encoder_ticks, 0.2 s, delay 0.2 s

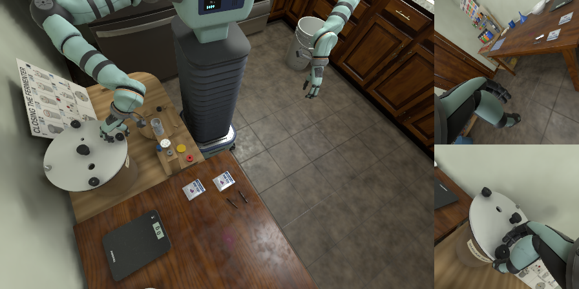R joints 35 87 -52 111 89 -113 164, 374 -500 238, 0 0 -100, 3 -100 0, 38, tips 12 14 104, 18 65 105, 3 64 105. L joints 62 86 -88 125 49 -44 78, 411 288 223, 0 0 -100, -97 26 0, 32, tips 13 -17 104, 17 -61 105, 3 -62 105. Torso joints 358. Base. Camera 788 -345 868, -38 23 -90, 38 92 7
2445,3037,1458,3313,3057,761,3918,38,12,14,104,18,65,105,3,64,105,2750,3026,1052,3468,2601,1544,2940,32,13,-17,104,17,-61,105,3,-62,105,358,0,0,2048

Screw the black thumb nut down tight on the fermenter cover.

2435,3044,1462,3324,3035,784,3888,37,12,14,104,18,65,105,3,65,105,2750,3027,1052,3469,2601,1543,2940,33,13,-16,104,17,-61,105,3,-62,105,358,0,0,2048
